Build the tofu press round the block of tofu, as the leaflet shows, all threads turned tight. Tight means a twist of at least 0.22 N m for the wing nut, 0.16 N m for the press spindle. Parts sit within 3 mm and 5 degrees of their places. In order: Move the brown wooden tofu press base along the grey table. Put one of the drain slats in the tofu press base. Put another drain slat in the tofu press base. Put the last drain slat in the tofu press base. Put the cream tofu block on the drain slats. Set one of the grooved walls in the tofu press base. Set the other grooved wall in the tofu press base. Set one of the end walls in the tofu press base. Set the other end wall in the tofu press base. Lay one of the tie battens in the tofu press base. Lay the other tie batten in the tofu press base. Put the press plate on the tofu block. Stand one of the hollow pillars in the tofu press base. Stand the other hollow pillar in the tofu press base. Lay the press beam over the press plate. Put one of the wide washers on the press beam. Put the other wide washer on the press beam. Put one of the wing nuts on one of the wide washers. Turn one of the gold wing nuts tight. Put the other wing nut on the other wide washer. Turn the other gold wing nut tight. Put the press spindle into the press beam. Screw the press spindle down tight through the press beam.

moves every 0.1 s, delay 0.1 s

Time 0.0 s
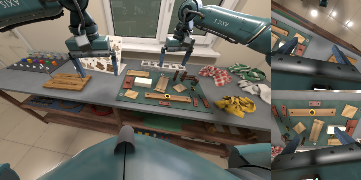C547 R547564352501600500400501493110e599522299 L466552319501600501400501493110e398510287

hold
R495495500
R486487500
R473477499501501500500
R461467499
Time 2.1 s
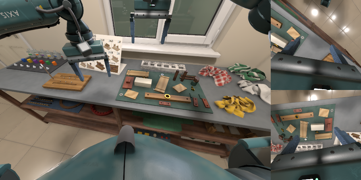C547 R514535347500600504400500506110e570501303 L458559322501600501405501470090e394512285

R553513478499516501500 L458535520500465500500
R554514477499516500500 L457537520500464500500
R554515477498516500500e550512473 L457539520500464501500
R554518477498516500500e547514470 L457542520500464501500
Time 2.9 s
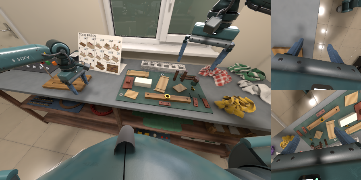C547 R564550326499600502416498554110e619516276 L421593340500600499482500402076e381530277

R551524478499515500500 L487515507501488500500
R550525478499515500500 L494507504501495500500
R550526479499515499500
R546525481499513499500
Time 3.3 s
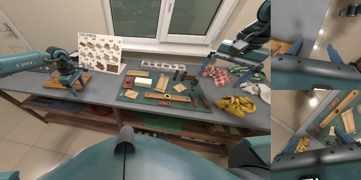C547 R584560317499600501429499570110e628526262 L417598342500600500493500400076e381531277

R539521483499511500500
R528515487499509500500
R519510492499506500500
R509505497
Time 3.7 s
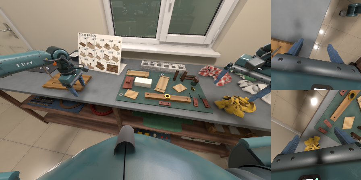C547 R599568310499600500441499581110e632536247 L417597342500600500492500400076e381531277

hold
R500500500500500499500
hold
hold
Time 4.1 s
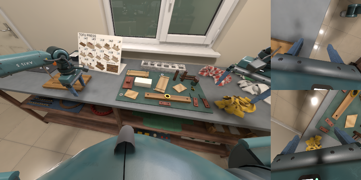C547 R600569310500600500442500581110e633537245 L418597342500600500492500400076e381531277

B502503500
B505507499
L499501500 B510512498
B514518497
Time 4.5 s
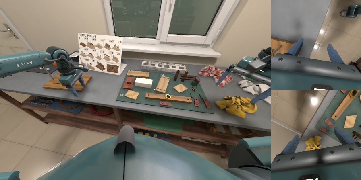C547 R600569310500600500442500581110e633537245 L417597342500600500492500400076e381531276

B517522497
B519526497
B522529496
B524532495
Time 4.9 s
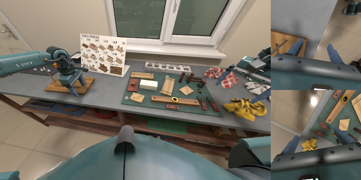C547 R600569310500600500442500581110e632537245 L417597342500600500492500400076e381531277

B526534495
B527535495
B527535495
B526535495
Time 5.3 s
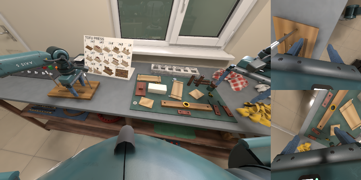C547 R600569310500600500442500581110e635537244 L418598342500600500492500400076e383531275

B526535495
B525533495
B523530495
B521527496
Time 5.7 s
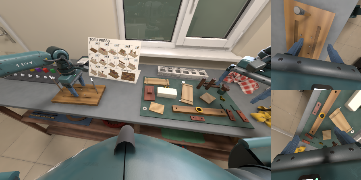C547 R600569310500600500442500581110e634537244 L418598342500600500492500400076e383531275

B518524497
B515520497
B511515498
B508510499
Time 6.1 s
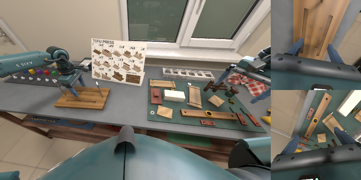C547 R600569310500600500442500581110e633537245 L418598342500600500492500400076e381531277

B504506499
hold
hold
hold
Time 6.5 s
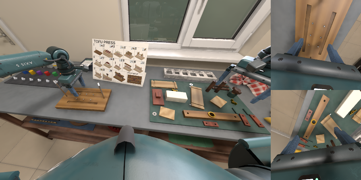C547 R600569310500600500442500581110e633537245 L418598342500600500492500400076e381531277

hold
hold
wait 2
L500506499
L501513498
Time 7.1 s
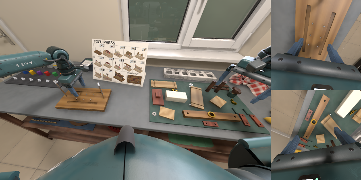C547 R600569310500600500442500581110e633537245 L417597342500600500492500400076e381531277

L501515498
L501512499
L500507499
hold
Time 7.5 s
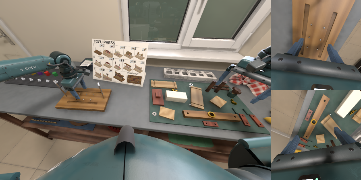C547 R600569310500600500442500581110e633537245 L418603341500600500492500400076e381534277

hold
hold
L501508502
L501517504
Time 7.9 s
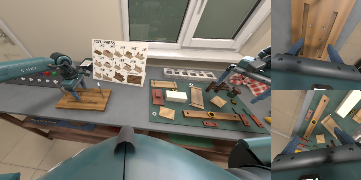C547 R600569310500600500442500581110e633537245 L418604341500600500492500400076e381534277

L501520503
L500517501
L500510500
hold
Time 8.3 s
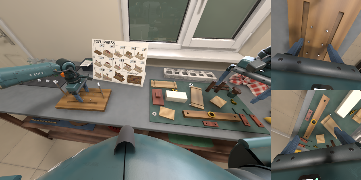C547 R600569310500600500442500581110e633537245 L418612342500600500492500400076e382537279

L500500500
hold
L500500500
L500502500
L500504500
L500505500
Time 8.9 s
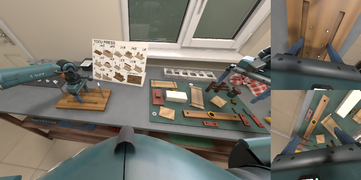C547 R600569310500600500442500581110e633537245 L418613342500600500492500400076e382538279

L500505500
L500505500
L500504500
L500504500
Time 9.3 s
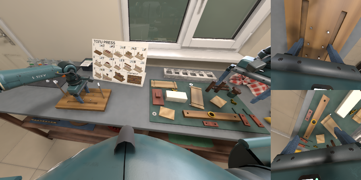C547 R600569310500600500442500581110e633537245 L418615342500600500492500400076e382538279

L500505500
L500500500
hold
hold
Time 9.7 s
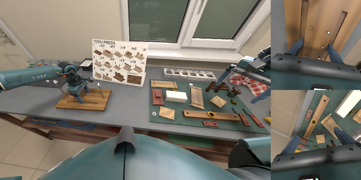C547 R600569310500600500442500581110e633537245 L418615342500600500492500400076e382539279

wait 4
L500500500500500500460
L500500500500500500460
L500500499500500500490
L500500500500500500490
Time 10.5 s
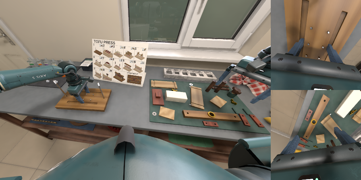C547 R600569310500600500442500581110e633537245 L418615342500600500492500400073e382539279

L500500500500500500490
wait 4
L500496499
L500492499
L500487500
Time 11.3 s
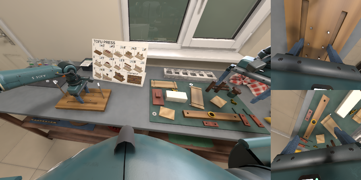C547 R600569310500600500442500581110e633537245 L418614342500600500492500400073e382538278

L501483502
L501483501
L501482500
L500487500
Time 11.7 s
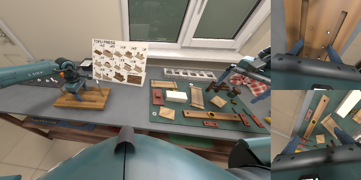C547 R600569310500600500442500581110e633537245 L418609342500600500492500400073e382537278

L500493501
L500497500
hold
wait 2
L507496499
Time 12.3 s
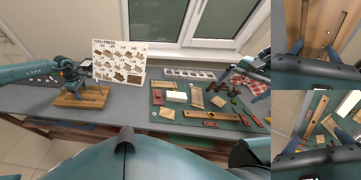C547 R600569310500600500442500581110e633537245 L418608342500600500492500400073e382536278

L516494498
L527493497500501501500
L535493496
L543494495500502500500
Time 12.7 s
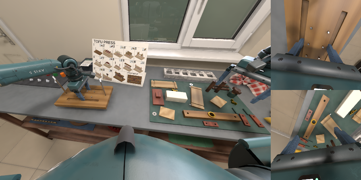C547 R600569310500600500442500581110e633537245 L425607341500600500492500400073e384535280

L547495495
L550497495500502499500e522497520
L550498495e527497522
L549501494500502500500e528501521
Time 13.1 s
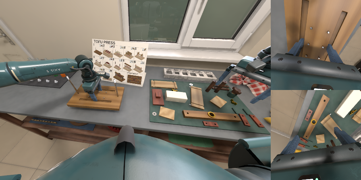C547 R600569310500600500442500581110e633537245 L445607339500600500490500400073e392535288

L547503494e528504519
L542503495e528501517
L534504496500501500500
L525502497
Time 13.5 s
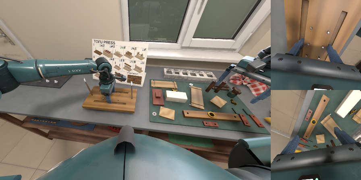C547 R600569310500600500442500581110e633537245 L466608336500600500489500401073e404536296

L516500498
L507499499
L502498500
hold
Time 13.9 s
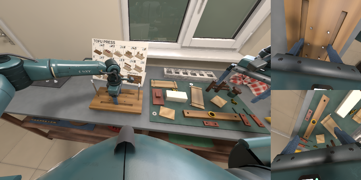C547 R600568310500600500442500581110e633537245 L474610335500600500488500401073e410536299

hold
hold
L500499500
L500501500
L500503499
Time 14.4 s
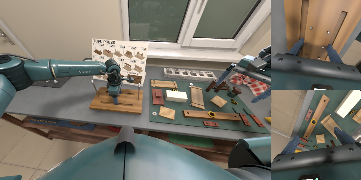C547 R600568310500600500442500581110e633537245 L474610336500600500488500401073e410537299

L500503500
L500502500
L500502500
L500502499
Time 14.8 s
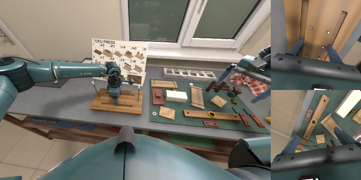C547 R600568310500600500442500581110e633537245 L474613336500600500488500401073e411538299

L500502499
L500503500
L500503500
L500497500500500500500
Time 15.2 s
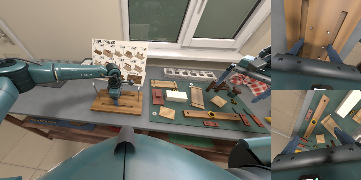C547 R600568310500600500442500581110e633537246 L474614336500600500488500401073e411539300

hold
hold
hold
hold
hold
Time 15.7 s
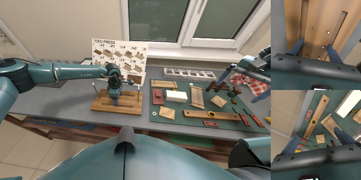C547 R600568310500600500442500581110e633537245 L474614336500600500488500401073e411539299

hold
L500500500500500501510
L500500500500500501503
L500499499
L500493499
L500486499
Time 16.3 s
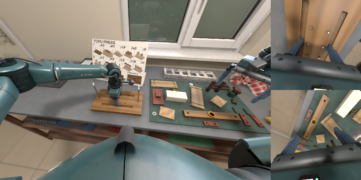C547 R600568310500600500442500581110e633537245 L474614336499600500488500401076e411538300

L500483500
L499485500
L499492500
hold
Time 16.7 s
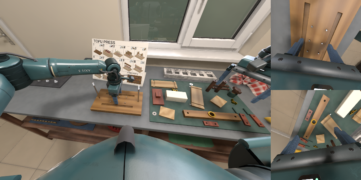C547 R600568310500600500442500581110e632537245 L474607336499600501488500401076e410536299

hold
R501507497500505500460 L493493496500498500500
R502516493500510500460 L484484492500495500500
R504527489500516500460 L473473487500492499500
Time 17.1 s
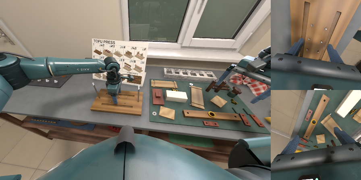C547 R600570309500600500444500583105e633537244 L472606335499600500489500401076e408535298

R505537486500522500460 L465466483499489500500
R506545484500527500460 L460461480499487500500
R507549482500529500460 L456460479500486500500
R506546483500527500460e498511475 L452466477500485500500
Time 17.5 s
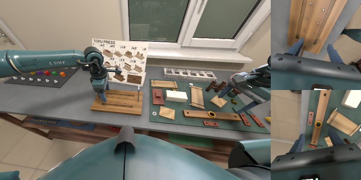C547 R603588302500600500479500598064e633543232 L455589327500600500508500400076e389526285

R505540485500522500500e498508480 L449474475499484500500
R503529490500516500500e498506488 L446481474499483500500
R502518493500510500500e499502491 L444484472499483501500
R501508498e500500495 L443485472499483501500
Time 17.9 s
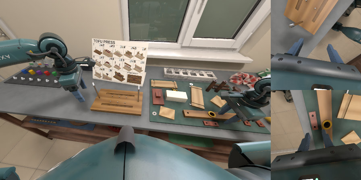C547 R605603297500600500507500600033e632546226 L435579318500600501529500404076e377525269

R501503499500501500500 L442486472499482500500
L443486473499482500500
R500499500 L443486473499482501500
L446487474500483501500
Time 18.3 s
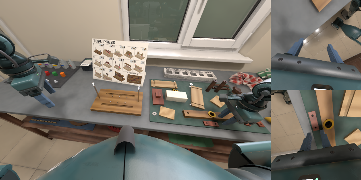C547 R605605296500600500511500599029e632546225 L410572306500600500553500415076e366530245

L452488477500485500500
L463491483499489500500
L476495489499493501500
L488497495
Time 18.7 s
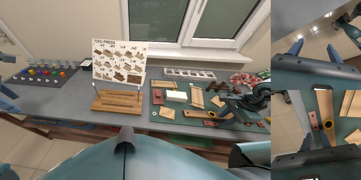C547 R605605296500600500511500599029e632546225 L388567295501600500572499430076e364536227

L496499499
hold
hold
R498509500
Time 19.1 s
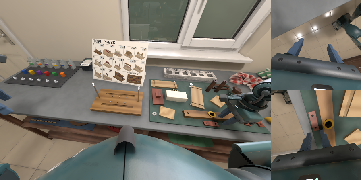C547 R605605296500600500511500599029e632546225 L386567295500600500573500431076e364536227

R497518500
R497522500
R498522500
R499518500
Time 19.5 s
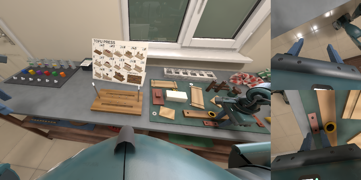C547 R604613296500600500511500599029e632544228 L386567295500600500573500431076e364536227

R500513500
R500507500
hold
hold
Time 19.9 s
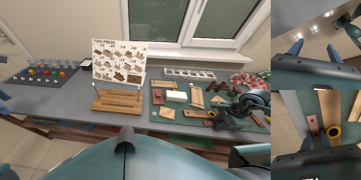C547 R604618296500600500511500599029e632544229 L386567295500600500573500431076e364536227

R500500500500500500471
hold
hold
hold
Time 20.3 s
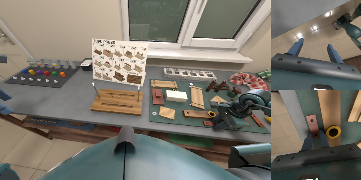C547 R604618296500600500511500599023e632544229 L386567295500600500573500431076e364536227

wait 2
R500489500
R499478501
R495473503499498500500e500503501
R488473508499495500500
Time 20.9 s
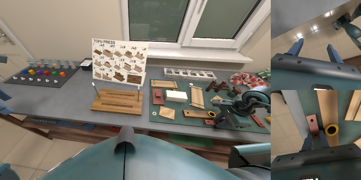C547 R604613296500600500511500599023e632544228 L386567295500600500573500431076e364536227

R477477519500491500500 L500500500
R466481527500487500500
R456483529500485500500
R448483526500484500500
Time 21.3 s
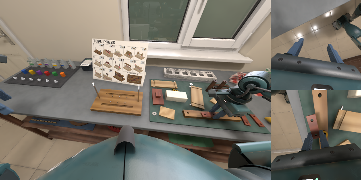C547 R594602304500600500498500600023e633541240 L386567295500600500573500431076e364536227

R444482521500483500500
R441481516500483501500e481476555
R440481510501483501500e476475551
R440481507501482500500e470476550
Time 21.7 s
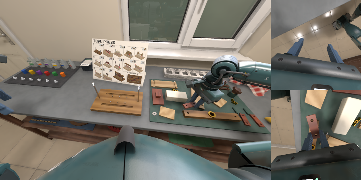C547 R570595313501600499473501596023e627531265 L386567295500600500573500431076e364536227

R440481507500482501500e465479548
R441480509500482501500e461479544
R443480512500481501500e457481540
R442480516500481500500e452484538
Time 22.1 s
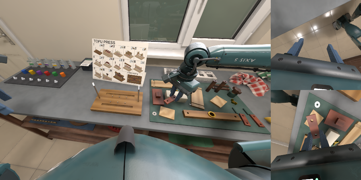C547 R540585318501600500444500583023e607519292 L386567295500600500573500431076e363536227

R443480517500482500500e450487533
R443481518500482501500e448489528
R443485519500482501500e447494524
R443490519501482500500e445497520
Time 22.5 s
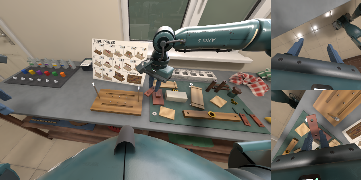C547 R515577326501600499423501564023e583514305 L386567295500600500573500431076e364536227

R448500517501483500500e449503516
R454511515500485501500e454509513
R457525516500486501500
R458537516501487500500
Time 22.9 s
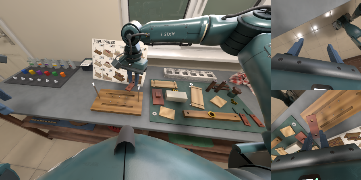C547 R494577332501600499411501545023e566516310 L386567295500600500573500431076e364536227

R458543515501487500500
R458544515501487500500
R462541514501488500500
R467537513501489501500
